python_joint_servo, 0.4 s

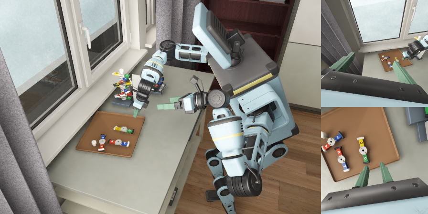R joints 121 27 -104 93 -107 78 94, 586 -144 121, 27 -13 -95, -42 -91 0, 32. L joints 86 60 -11 139 -109 80 15, 467 247 474, 84 -42 -33, -52 -78 -34, 110. Torso joints 378. Base. Camera 595 1131 1140, -9 -79 -61, -99 11 0
right.servo_j([2.108, 0.470, -1.814, 1.620, -1.866, 1.356, 1.649])
right.gripper.move(0.032)
left.servo_j([1.504, 1.055, -0.187, 2.420, -1.901, 1.388, 0.259])
left.gripper.move(0.110)
torso.move(0.378)
base.move(0.000, 0.000, 0.000)

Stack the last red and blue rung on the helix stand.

right.servo_j([2.034, 0.190, -1.830, 1.306, -1.986, 1.290, 1.614])
left.servo_j([1.499, 1.056, -0.185, 2.421, -1.901, 1.385, 0.258])
